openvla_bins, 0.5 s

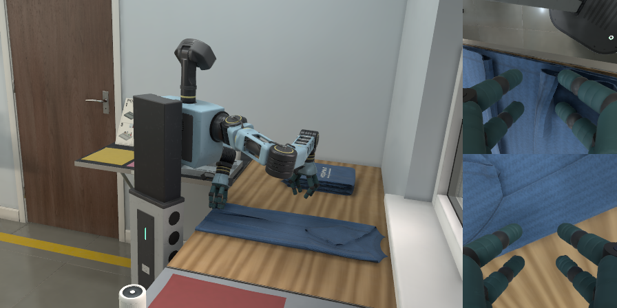R 285 152 1751, -5 95 29, -76 -23 61, 32, tips 18 -24 131, 19 24 131, -19 24 131, -19 -24 131. L -61 215 1826, -17 96 -21, 20 24 95, 32, tips 18 24 131, 19 -24 131, -19 -24 131, -19 24 131. Base. Camera 779, 5 -95 -30

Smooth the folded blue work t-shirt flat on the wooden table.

128 127 132 128 124 127 74 128 128 128 128 128 128 128 128 128 128 128 128 129 127 131 130 128 127 72 128 128 128 128 128 128 128 128 128 128 128 128 128 128 128
